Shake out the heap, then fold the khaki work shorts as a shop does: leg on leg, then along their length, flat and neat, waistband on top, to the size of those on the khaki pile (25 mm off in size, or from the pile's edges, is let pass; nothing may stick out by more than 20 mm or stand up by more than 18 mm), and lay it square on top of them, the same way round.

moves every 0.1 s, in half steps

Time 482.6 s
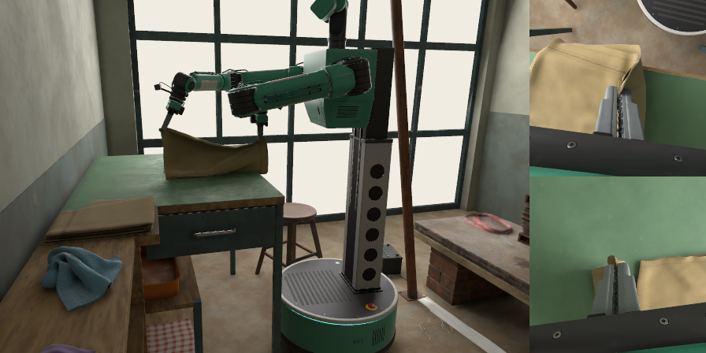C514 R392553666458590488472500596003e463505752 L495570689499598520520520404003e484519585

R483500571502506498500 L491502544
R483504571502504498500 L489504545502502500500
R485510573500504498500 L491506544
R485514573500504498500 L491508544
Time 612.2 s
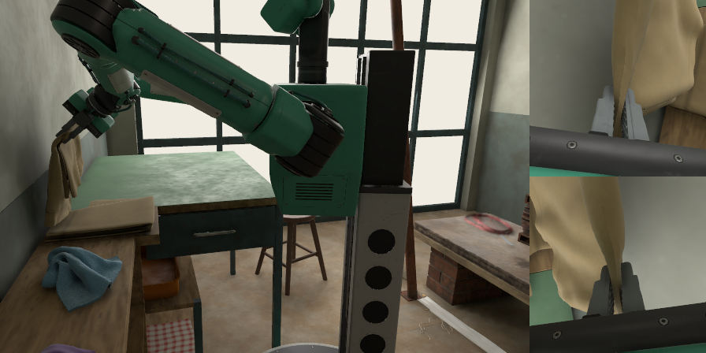C514 R353538546441560447438423482009e461520629 L368539497421560512562577518009e437478406

R482500503 L482502503
R484500503 L484500501
R486500501 L486500499
R490500501 L488500499
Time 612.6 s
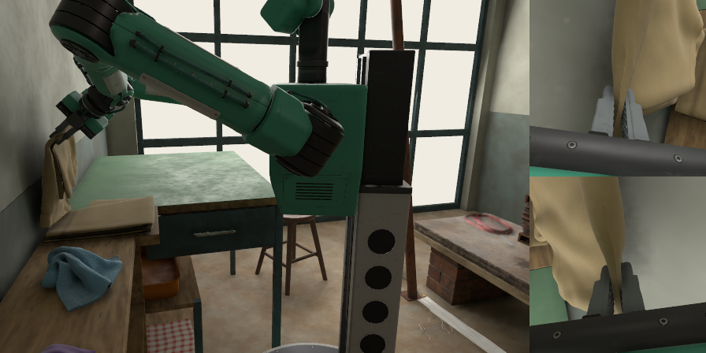C514 R349538546441560446438423482009e459521627 L364540498421560512561577518009e436480407

R494498500 L494500498
R496498500 L498498498
hold
hold
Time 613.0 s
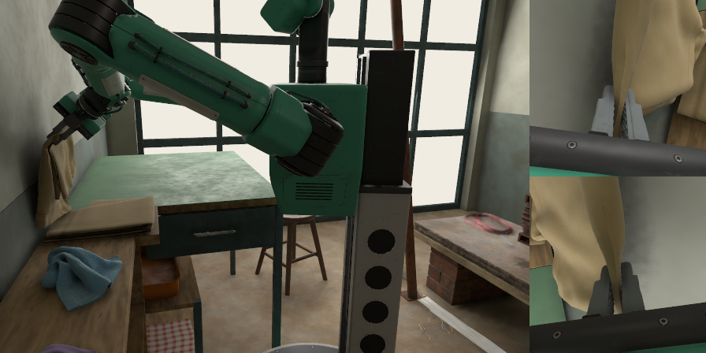C514 R348539547441560446438423482009e458521626 L362540498421560512561577518009e435481407

hold
hold
hold
hold
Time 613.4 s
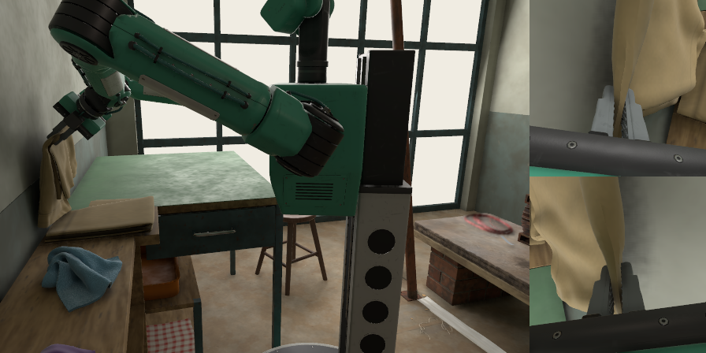C514 R348539547441560446438423482009e458521626 L362540498421560512561577518009e435481407

hold
hold
hold
hold
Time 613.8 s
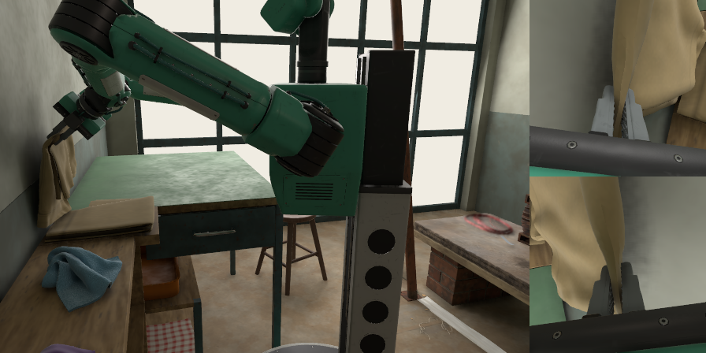C514 R348539547441560447438423482009e458521626 L362540498421560512561577518009e435481407

hold
hold
hold
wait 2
R502492498502502500500 L502492498502502498500
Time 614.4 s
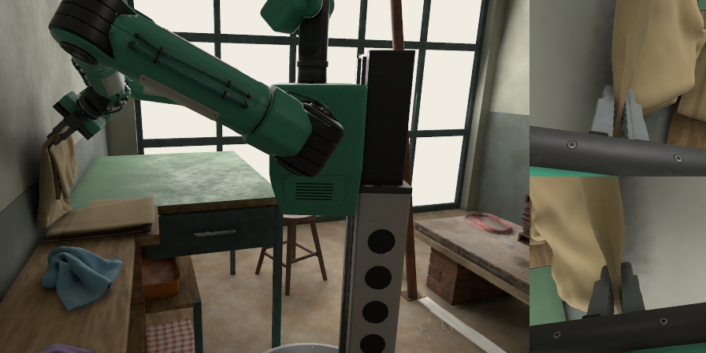C514 R348539547441560447438423482009e458521626 L362540498421560512561577518009e435481407

R502486498502502498500 L502486496
R502478496 L500480494502500498500
R500476496500500496500 L500476496500500496500
R500478498 L500478496500500496500
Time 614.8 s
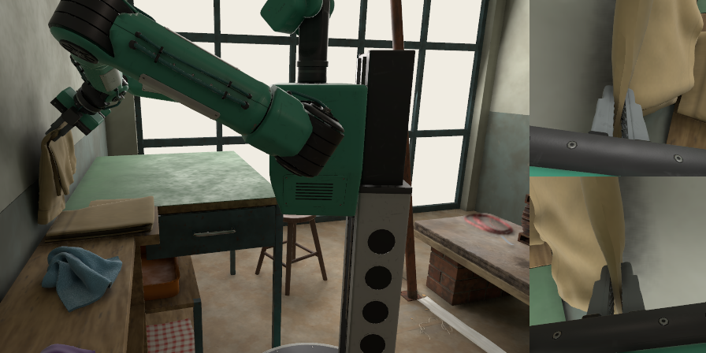C514 R348536546442562447437425481009e458519625 L362537498423562513563575519009e436480406

R498482498502502498500 L500484496
R496488496502502498500 L498490496502500498500
R494494496502500496500 L496494494502500496500
R494498496 L494496494
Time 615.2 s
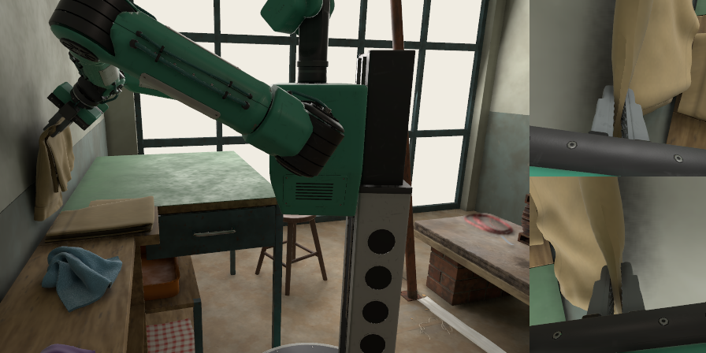C514 R346534546443564448435426481009e456518623 L361535498424564514565573519009e436479405

R494496498500500498500 L492498495500500498500
R496496498500500498500 L496498496500500498500
R496496498502500498500 L498498496500500498500
R498498498502502498500 L500496496
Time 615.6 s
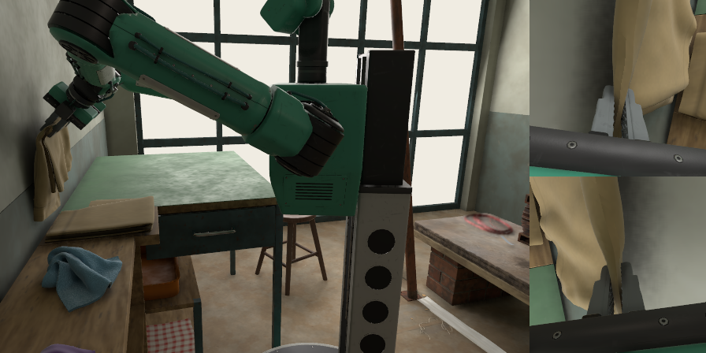C514 R345534546444565448434428480009e454517621 L359535497425565514566572519009e436480405

hold
R504498498500500500500
R504496500
hold
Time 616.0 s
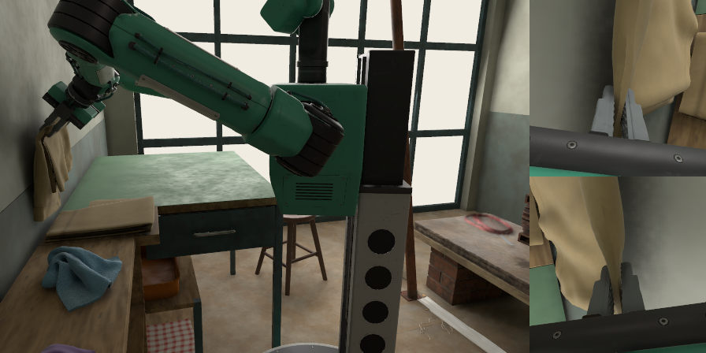C514 R345534546444565449433428481009e454517621 L359535497425565514567572519009e436480405

hold
hold
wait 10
R502500498 L502502498
R502506498 L504506496
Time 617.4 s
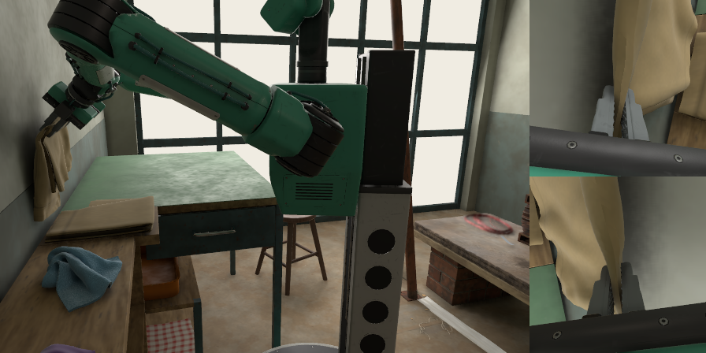C514 R345534546444565449433428481009e454517621 L359535497425565514567572519009e436480405

R502512498e498502498 L504512496
R504516498 L504516496
R504520498 L504522498e494510506
R504526500 L504524498500500498500e494510506
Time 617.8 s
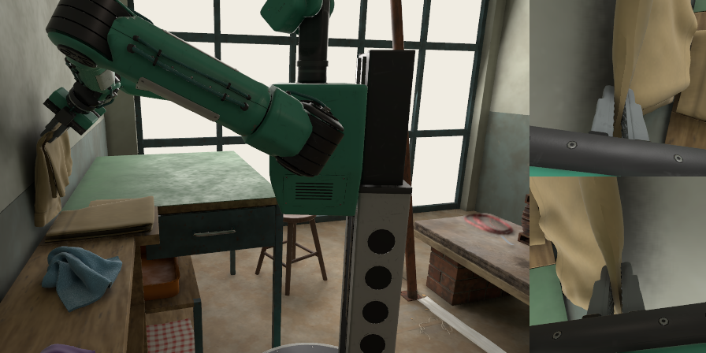C514 R345538545444565449433428481009e455518621 L359539497425565514567572519009e435482406

R502524500 L504524498e494512506
R502520498 L504522496
R504520498 L506522496500498502500
R506518498500498502500 L506518496500498504500
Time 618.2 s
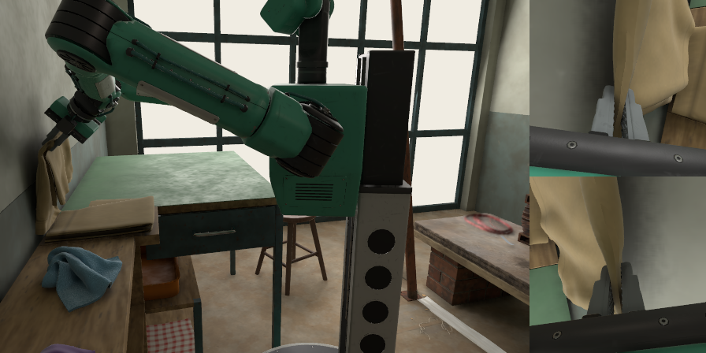C514 R345543545444565449433428481009e455521622 L359545497426565514567572520009e434483406

R508518501500498504500 L508518499500500504500
R510518501498500504500 L508518501
R512518501 L510518501500500502500
R512516501500500504500 L512516501500500504500
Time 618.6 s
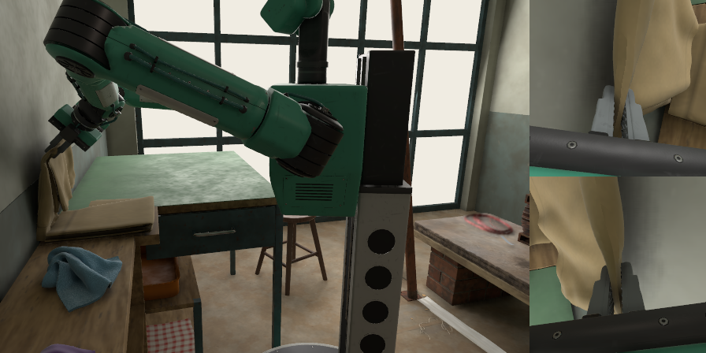C514 R346548546443564448435426481009e456524624 L361549497424564514565573520009e433486406

R512514501e506508506 L512516499498500504500
R512516501500500504500e506508506 L512516499498500504500
R514518503e506506506 L514518501500500504500
R514518503498500504500 L514518501500500504500
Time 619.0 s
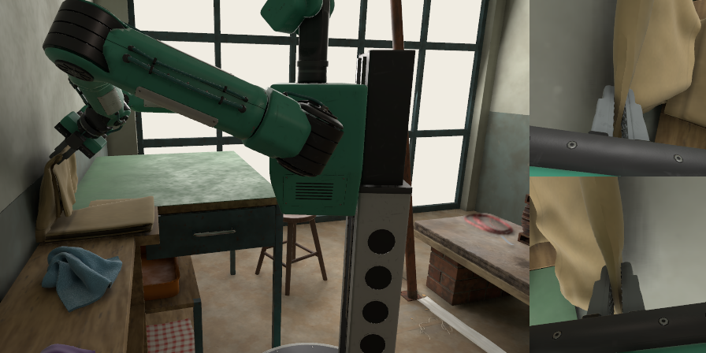C514 R348552546442562447437425481009e459525626 L363553498423562513563575519009e432487407

R514514501 L512514501
R512512501500500504500 L512512501500500504500
R510508501500500504500 L510510499
R508504501 L508506499500500504500
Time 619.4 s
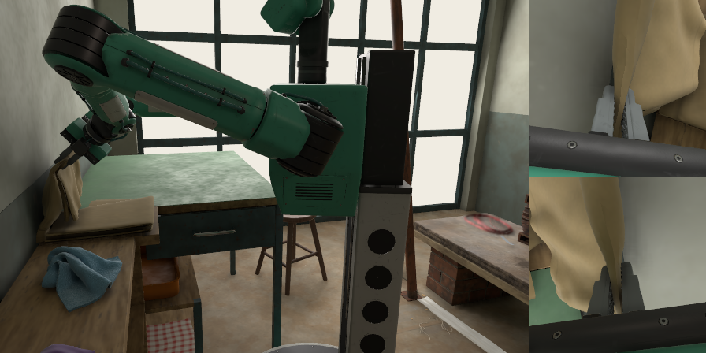C514 R350555547440560447439423482009e461527629 L365556498421560513562577518009e431489408

R506500500500500502500
R504498498
hold
hold
